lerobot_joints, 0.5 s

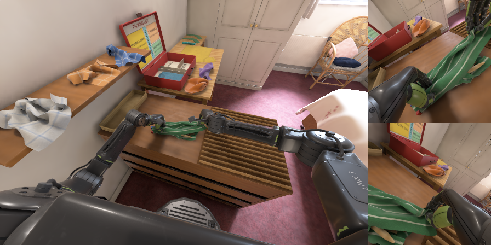R joints 72 21 -99 91 21 -55 93, 564 17 770, 19 21 -96, 97 10 22, 0, tips 15 43 122, 21 55 125, 4 55 124, -13 51 122, -27 53 109. L joints 15 31 -14 102 35 -68 17, 504 234 727, -1 -19 -98, -99 10 -1, 8, tips 16 -35 124, 20 -58 125, 4 -58 125, -12 -56 122, -28 -90 109. Torso joints 349. Base. Head 12 50. Camera 98 17 1313, 63 13 -77, 21 -98 0
{"right_j1.pos": 72.2, "right_j2.pos": 21.2, "right_j3.pos": -98.7, "right_j4.pos": 91.1, "right_j5.pos": 20.9, "right_j6.pos": -54.7, "right_j7.pos": 93.2, "right_grip.pos": 0, "right_thumb_x.pos": 15.3, "right_thumb_y.pos": 42.9, "right_thumb_z.pos": 122.2, "right_index_x.pos": 21.3, "right_index_y.pos": 54.9, "right_index_z.pos": 125.2, "right_middle_x.pos": 4.0, "right_middle_y.pos": 54.7, "right_middle_z.pos": 123.9, "right_ring_x.pos": -12.7, "right_ring_y.pos": 50.9, "right_ring_z.pos": 121.8, "right_little_x.pos": -27.2, "right_little_y.pos": 52.5, "right_little_z.pos": 109.0, "left_j1.pos": 14.9, "left_j2.pos": 30.9, "left_j3.pos": -14.3, "left_j4.pos": 101.7, "left_j5.pos": 35.2, "left_j6.pos": -68.3, "left_j7.pos": 16.6, "left_grip.pos": 8, "left_thumb_x.pos": 16.0, "left_thumb_y.pos": -34.8, "left_thumb_z.pos": 123.5, "left_index_x.pos": 20.4, "left_index_y.pos": -58.0, "left_index_z.pos": 124.6, "left_middle_x.pos": 3.9, "left_middle_y.pos": -57.8, "left_middle_z.pos": 124.7, "left_ring_x.pos": -12.3, "left_ring_y.pos": -56.3, "left_ring_z.pos": 122.4, "left_little_x.pos": -27.8, "left_little_y.pos": -90.4, "left_little_z.pos": 108.8, "t1.pos": 348.6, "forward.pos": 0.0, "left.pos": 0.0, "turn_left.pos": 0.0, "pan.pos": 11.9, "tilt.pos": 50.0}

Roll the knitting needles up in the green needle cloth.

{"right_j1.pos": 72.2, "right_j2.pos": 21.2, "right_j3.pos": -98.7, "right_j4.pos": 91.1, "right_j5.pos": 20.9, "right_j6.pos": -54.8, "right_j7.pos": 93.2, "right_grip.pos": 0, "right_thumb_x.pos": 16.4, "right_thumb_y.pos": 53.0, "right_thumb_z.pos": 118.2, "right_index_x.pos": 20.6, "right_index_y.pos": 46.6, "right_index_z.pos": 121.9, "right_middle_x.pos": 4.2, "right_middle_y.pos": 53.5, "right_middle_z.pos": 123.2, "right_ring_x.pos": -12.7, "right_ring_y.pos": 51.3, "right_ring_z.pos": 121.8, "right_little_x.pos": -27.3, "right_little_y.pos": 52.5, "right_little_z.pos": 109.0, "left_j1.pos": 15.2, "left_j2.pos": 31.0, "left_j3.pos": -14.2, "left_j4.pos": 102.0, "left_j5.pos": 35.4, "left_j6.pos": -68.9, "left_j7.pos": 16.8, "left_grip.pos": 3, "left_thumb_x.pos": 16.0, "left_thumb_y.pos": -38.5, "left_thumb_z.pos": 122.4, "left_index_x.pos": 20.4, "left_index_y.pos": -54.9, "left_index_z.pos": 123.8, "left_middle_x.pos": 3.9, "left_middle_y.pos": -55.8, "left_middle_z.pos": 124.7, "left_ring_x.pos": -12.2, "left_ring_y.pos": -53.7, "left_ring_z.pos": 121.2, "left_little_x.pos": -27.5, "left_little_y.pos": -90.6, "left_little_z.pos": 108.9, "t1.pos": 348.6, "forward.pos": -0.1, "left.pos": 0.0, "turn_left.pos": 0.0, "pan.pos": 11.8, "tilt.pos": 50.0}
